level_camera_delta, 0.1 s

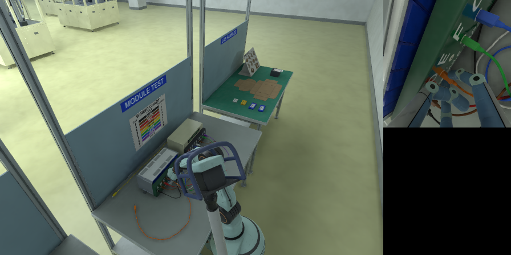R -177 1289 1065, -39 89 23, 77 46 -45, 18, tips 0 27 100, 12 3 144, -10 2 143. Base. Camera 1350, -1 61 79, 100 1 0

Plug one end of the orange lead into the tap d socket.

R500501500500500500504t500501501i504503498m495504498 B500500500
